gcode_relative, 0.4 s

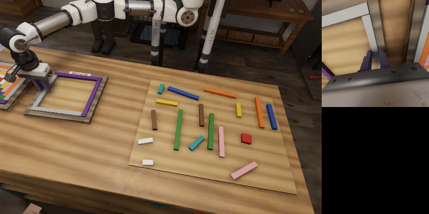R 665 -522 36, -1 1 -100, 6 -100 -1, 21. Base. Camera 1125 13 641, -61 -6 -79, -17 98 6

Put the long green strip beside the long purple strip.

G91 G1 X3.3 Y29.3 Z30.5 A0.0 B0.0 C-0.2 S30.5
